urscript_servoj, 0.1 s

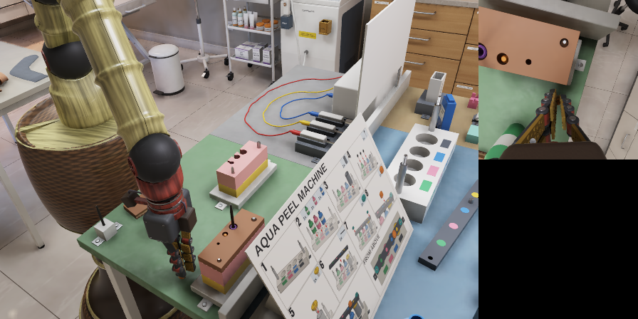R joints 43 23 30 89 0 38 -38, 456 -397 918, 0 1 -100, -9 -100 -1, 6. Torso joints 264. Base. Camera 743 -865 1569, -24 77 -60, 97 24 -7
servoj([0.7542, 0.4088, 0.5281, 1.5470, 0.0076, 0.6597, -0.6717])
rq_move(243)
set_torso([0.264])
set_base([0.000, 0.000, 0.0000])

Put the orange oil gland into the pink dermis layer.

servoj([0.7534, 0.3870, 0.5195, 1.5559, 0.0074, 0.6809, -0.6706])
rq_move(255)
